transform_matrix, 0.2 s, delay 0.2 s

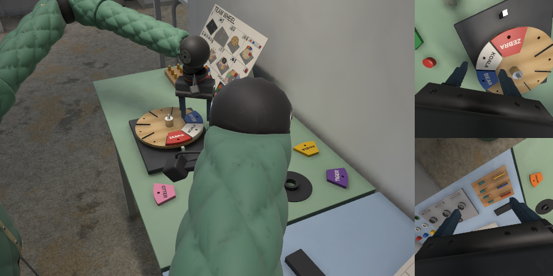R 598 -266 287, 0 0 -100, 11 99 0, 110. L 678 345 99, 0 0 -100, -89 46 0, 69. Base. Camera 474 -559 706, 20 77 -60, 97 -26 -1
right matrix: -0.994 0.111 -0.002 0.598 0.111 0.994 -0.001 -0.266 0.002 -0.001 -1.000 0.287; gripper: 0.110
left matrix: -0.455 -0.890 0.000 0.678 -0.890 0.455 0.001 0.345 -0.001 0.001 -1.000 0.099; gripper: 0.069
base: 0.000 0.000 0.000

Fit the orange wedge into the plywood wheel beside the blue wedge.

right matrix: -0.994 0.111 -0.001 0.598 0.111 0.994 0.000 -0.267 0.001 0.000 -1.000 0.287
left matrix: -0.894 -0.447 0.001 0.677 -0.447 0.894 0.004 0.288 -0.002 0.003 -1.000 0.103
